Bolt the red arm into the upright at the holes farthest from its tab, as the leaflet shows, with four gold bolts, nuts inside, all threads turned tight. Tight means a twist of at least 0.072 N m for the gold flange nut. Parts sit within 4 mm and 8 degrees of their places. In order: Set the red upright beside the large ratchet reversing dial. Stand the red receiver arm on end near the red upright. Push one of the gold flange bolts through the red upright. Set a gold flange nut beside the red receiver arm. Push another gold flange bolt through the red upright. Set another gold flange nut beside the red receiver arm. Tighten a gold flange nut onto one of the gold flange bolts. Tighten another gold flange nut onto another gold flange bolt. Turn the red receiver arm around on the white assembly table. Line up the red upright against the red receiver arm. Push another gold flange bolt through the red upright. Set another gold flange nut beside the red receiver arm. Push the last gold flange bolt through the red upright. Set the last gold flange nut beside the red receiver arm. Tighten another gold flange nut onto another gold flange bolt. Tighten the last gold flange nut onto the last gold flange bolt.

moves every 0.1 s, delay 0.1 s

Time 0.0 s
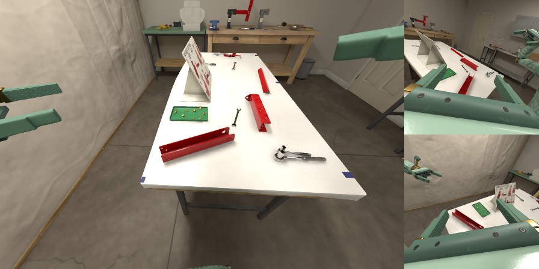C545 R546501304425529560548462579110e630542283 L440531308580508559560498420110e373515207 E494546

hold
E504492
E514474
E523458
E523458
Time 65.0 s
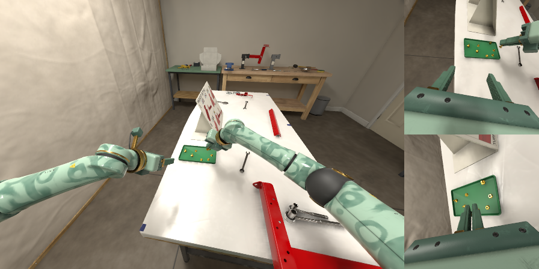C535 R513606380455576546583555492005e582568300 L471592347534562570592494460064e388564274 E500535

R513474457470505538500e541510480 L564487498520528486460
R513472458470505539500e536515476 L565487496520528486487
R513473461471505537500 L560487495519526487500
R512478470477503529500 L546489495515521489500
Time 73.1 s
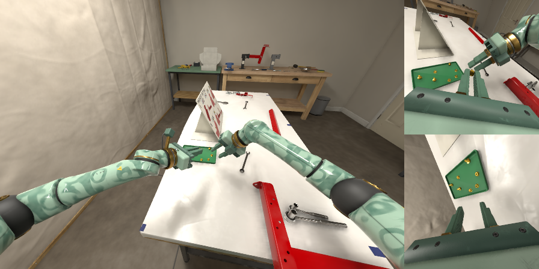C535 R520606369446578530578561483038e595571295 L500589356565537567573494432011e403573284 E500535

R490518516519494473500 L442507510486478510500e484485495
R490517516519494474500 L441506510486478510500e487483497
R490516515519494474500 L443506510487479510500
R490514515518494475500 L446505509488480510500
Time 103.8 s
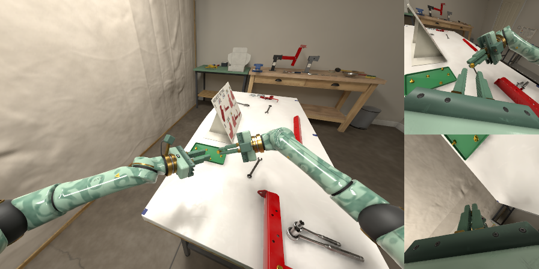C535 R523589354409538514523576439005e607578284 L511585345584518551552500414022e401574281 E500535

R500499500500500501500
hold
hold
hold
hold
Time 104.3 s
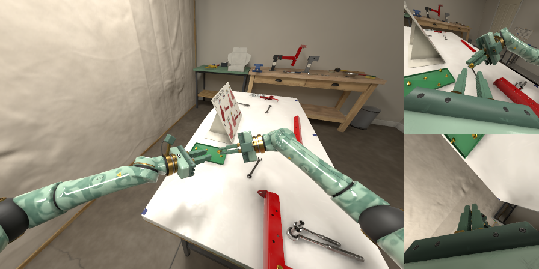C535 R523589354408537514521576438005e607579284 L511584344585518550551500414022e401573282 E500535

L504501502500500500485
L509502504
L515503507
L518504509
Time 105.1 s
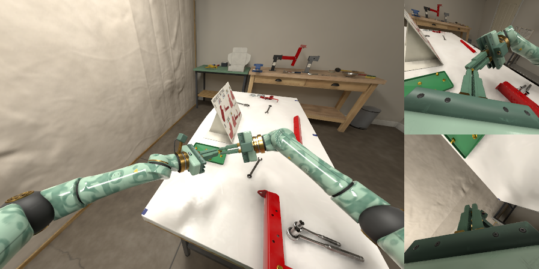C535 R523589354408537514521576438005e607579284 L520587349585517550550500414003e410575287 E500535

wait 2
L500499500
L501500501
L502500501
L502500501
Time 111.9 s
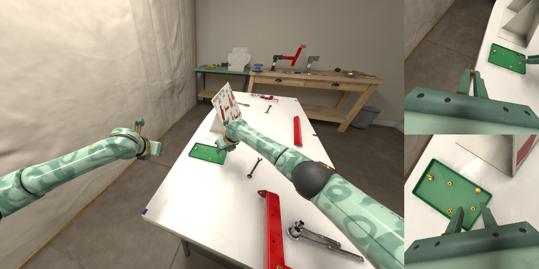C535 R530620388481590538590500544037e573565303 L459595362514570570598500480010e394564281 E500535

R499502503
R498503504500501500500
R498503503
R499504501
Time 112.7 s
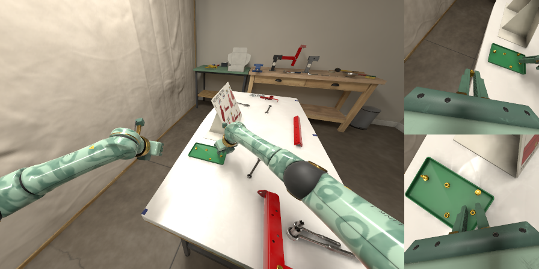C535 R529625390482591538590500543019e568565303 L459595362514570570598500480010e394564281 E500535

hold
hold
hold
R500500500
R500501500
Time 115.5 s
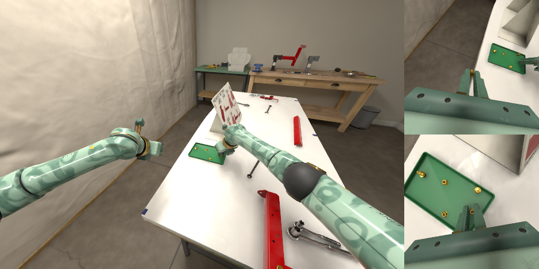C535 R530627389481591537590500544011e567566303 L459595362514570570598500480010e394564281 E500535

R500493499
R500485499
R504476495502502501500
R508469490504503502500
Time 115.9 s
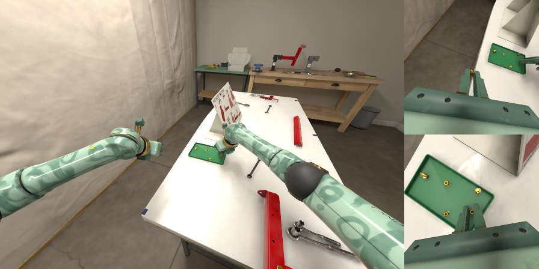C535 R530624389482591537590500544011e569565303 L459595362514570570598500480010e394564280 E500535

R516468481507505503500
R523470472509507503500
R526471467510507504500
R527472466511508505500
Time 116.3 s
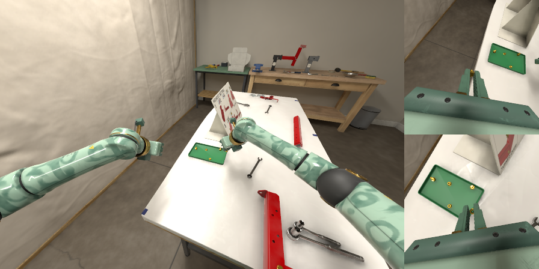C535 R536610381482585549593499537011e591568298 L459595362514570570598500480010e394564280 E500535

R527473466512508504500
R525474468511508504500
R519480476508506503500
R513487484505504502500
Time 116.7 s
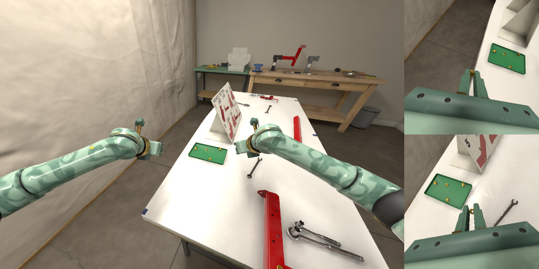C535 R548598367483574565597500525011e612568286 L459595362514570570598500480010e394564281 E500535

R506494492
R502498498
hold
hold
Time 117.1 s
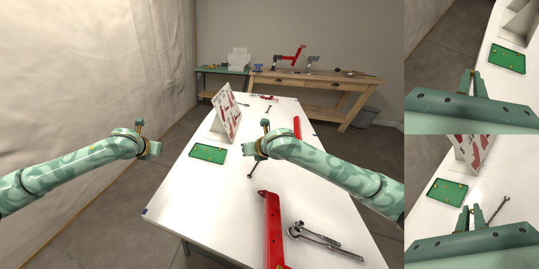C535 R552595363484571569598501521011e617568282 L459595362514570570598500480010e394564281 E500535

R500500499
B493500493
B481501482
R501497497501500500500 B469502471
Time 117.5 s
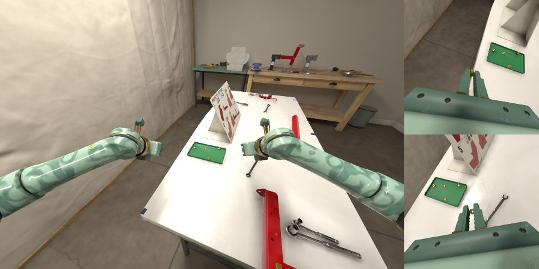C535 R552595363485571569598500521011e617568283 L459595362514571569598500480010e394564280 E500535

B458503460
B449503452
B442504446
B439505443
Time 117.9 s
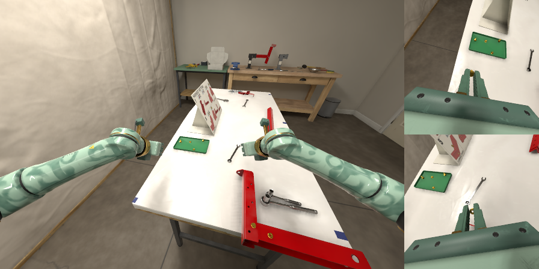C535 R552595363485571569598500521011e615568287 L459595362514570570598500480010e393564281 E500535

R499499498 B439505442
B442505446
B448504451
B457503459
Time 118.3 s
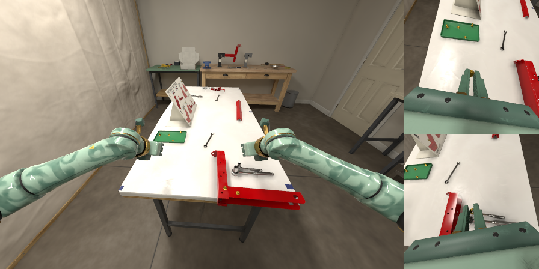C535 R552595363484570569598500522011e615568288 L459595362514570570598500480010e393564282 E500535

B468502470
B480500482
hold
hold
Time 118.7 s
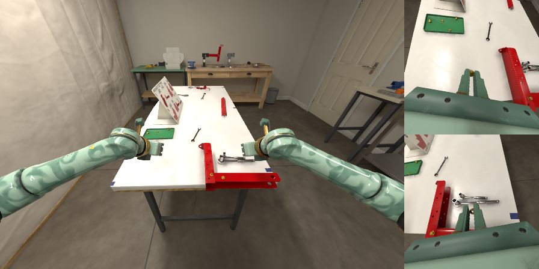C535 R552594363485570569598500522011e617568284 L459594362514570570598500480010e394564281 E500535

hold
hold
hold
hold
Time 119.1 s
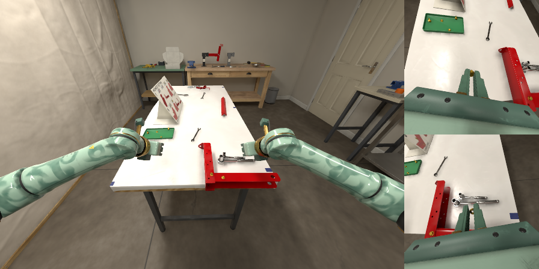C535 R552595363485571569598500521011e617568283 L459594362514570570598500480010e394564281 E500535

hold
hold
hold
R499504491496501499500 L507500497498492497500
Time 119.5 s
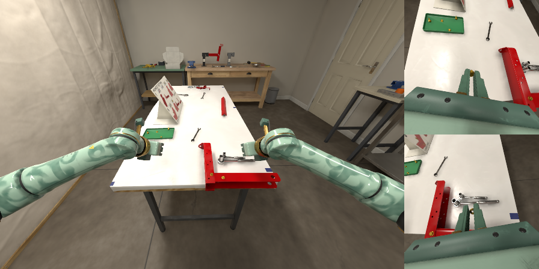C535 R552595363485571569598500521011e617568282 L459595362514570570598500480010e394564281 E500535

R498510482490503498500 L515501494494482493500
R498516471483505498500 L525503489490470489500
R497520463479506497500 L534504485487460486500
R497517466482505497500 L539503484486455485500
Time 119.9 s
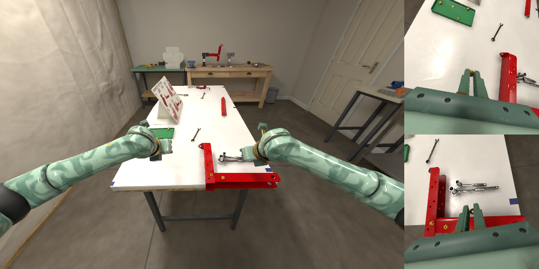C535 R551600353490582556599501516010e616567284 L467596359501577564598486515010e402566287 E500535

R498511476487504498500 L540503482485454485500
R499505488492502499500 L541503481485454484500
L542502481486454484500
R500500499 L543502481486454483500
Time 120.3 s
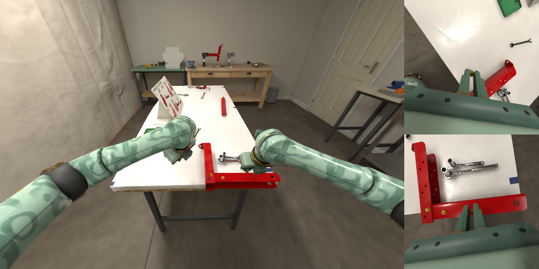C535 R550604345495591542599500512010e615566286 L485598352484590540559477577010e426564299 E500535

L544502480486454483500
L544502481486455483500
L542503483487458484500
L532510487490468487500
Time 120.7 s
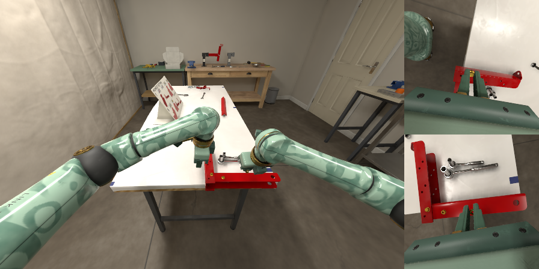C535 R550605345495591542599500512010e614566286 L504599344490599510490489599010e445555304 E500535

L521517492494479491500
L510518496497489495500
L502514498
L499507499
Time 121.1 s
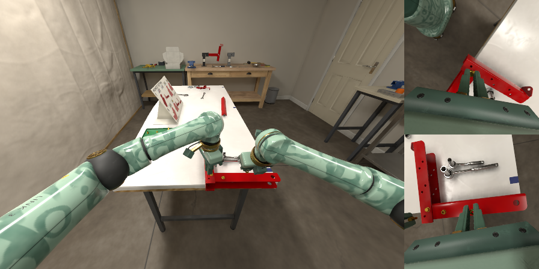C535 R550605345495591542599500512010e615566286 L512606341500600500463500593010e451558304 E500535

L499502500
hold
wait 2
L500503499
L500506499
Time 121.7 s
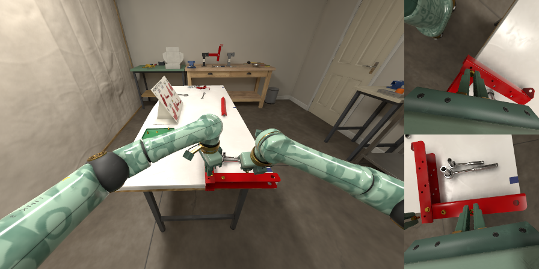C535 R550604345495591542599500512010e615566286 L512607341500600500463500593010e450559303 E500535

L500507499
L500507499
hold
L500501500
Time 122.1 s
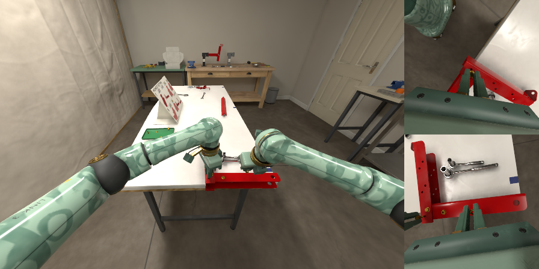C535 R550604345495591542599500512010e615566286 L512610341500600500463500593010e451561303 E500535

hold
hold
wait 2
L499501499
L499502499
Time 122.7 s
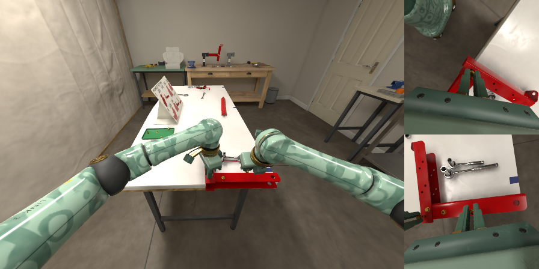C535 R550604345495591542599500512010e615566286 L512611341500600500463500593010e451561303 E500535

L499503500
L500503500
L500503499
L500505499
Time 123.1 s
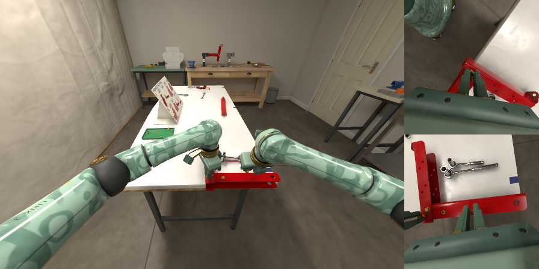C535 R550604345495591542599500512010e615566286 L512612341500600500463500593010e451562303 E500535

L500500500500500500500
L500500499
hold
hold
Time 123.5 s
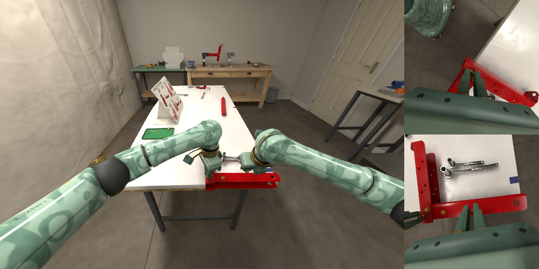C535 R550605345495591542599500512010e614566286 L511612341500600500463500593010e450562302 E500535

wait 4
L500501499
hold
L500502499
hold
hold
L501502499
hold
L500502499
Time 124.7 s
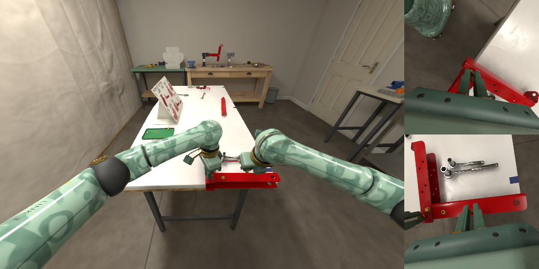C535 R550604345495591542599500512010e615566286 L512612341500600500463499593010e450562303 E500535

L499502498
L499502499
L499502501
hold
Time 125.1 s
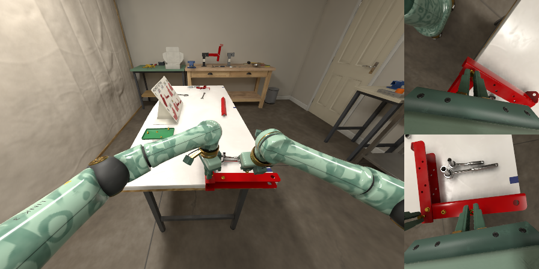C535 R550604345495591542599500512010e615566286 L512612341500600500463500593010e450562303 E500535

hold
L500502502
hold
L501502500
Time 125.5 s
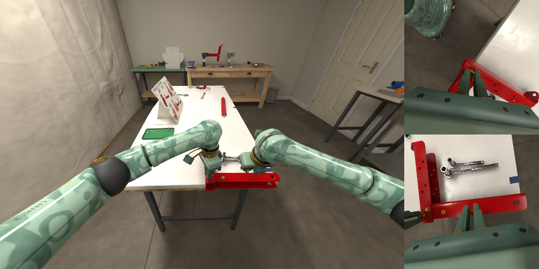C535 R550604345495591542599500512010e615566286 L512612341500600500463500593010e451562303 E500535

L501502499
L501501498
L500502497
hold
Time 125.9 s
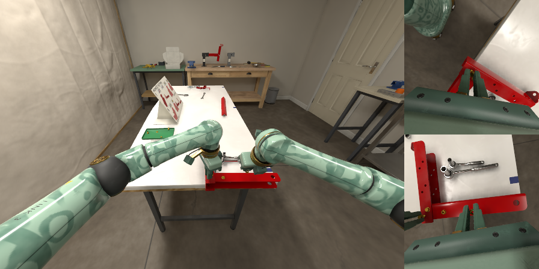C535 R550605345495591542599500512010e615566286 L512612341500600500463500593010e451562303 E500535

L500500500
L500500500
L500501500
L500502500
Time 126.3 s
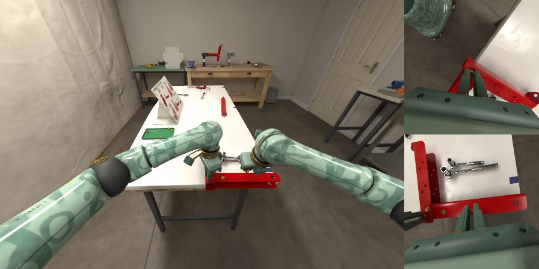C535 R550604345495591542599500512010e615566286 L512613341500600500463500593010e451562302 E500535

L500502499
L500502499
L500502499
L500502500
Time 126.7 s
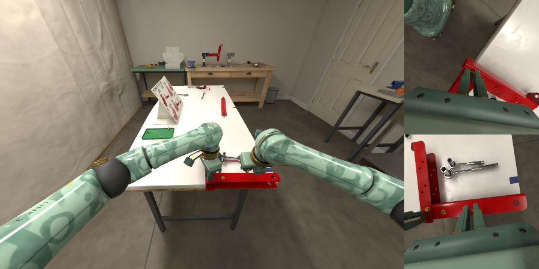C535 R550604345495591542599500512010e615565286 L512614341500600500463500593010e451563302 E500535

L500502500
L500502499
L500502499
L500502500
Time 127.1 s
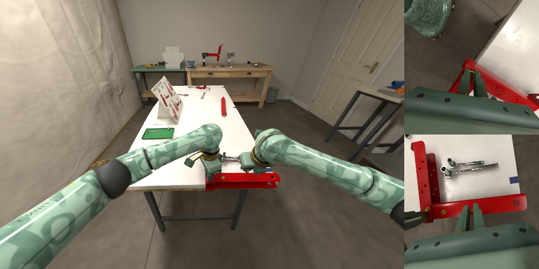C535 R550604345495591542599500512010e615566286 L512615341500600500463500593010e451564302 E500535

L500502500
L500503500
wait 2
L499503499
L499502499
hold
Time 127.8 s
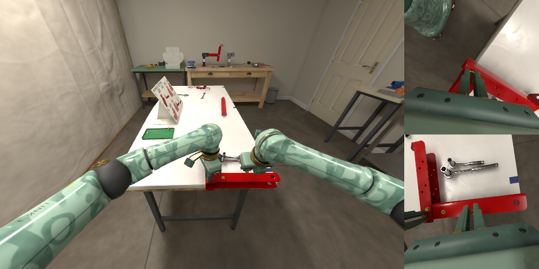C535 R550605345495591542599500512010e615566286 L512615341500600500463500593010e451564302 E500535

L500500500500500500500
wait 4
L500500500500500500510
L500500499500500500508
hold
